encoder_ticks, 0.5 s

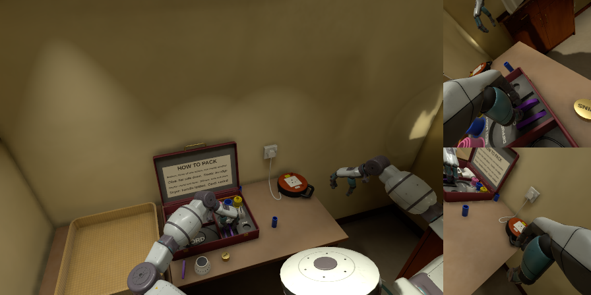R joints 122 83 -70 100 98 -68 -9, 709 -520 226, 1 0 -100, 90 44 1, 58, tips 22 19 153, 30 97 155, 5 97 155. L joints 114 43 -75 93 107 -69 -48, 767 91 71, 2 -1 -100, 4 100 -1, 6, tips 22 -47 153, 30 -74 154, 6 -73 154. Torso joints 274. Base. Camera -149 355 1249, 80 -21 -57, -27 -96 -3
3439,2989,1251,3183,3157,1270,1947,58,22,19,153,30,97,155,5,97,155,3341,2535,1195,3101,3265,1261,1503,6,22,-47,153,30,-74,154,6,-73,154,274,0,0,2048

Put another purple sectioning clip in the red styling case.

3439,2987,1250,3182,3157,1270,1947,58,22,19,153,30,97,155,5,97,155,3334,2535,1197,3101,3261,1264,1500,0,23,-56,150,30,-68,152,6,-69,153,274,0,0,2048
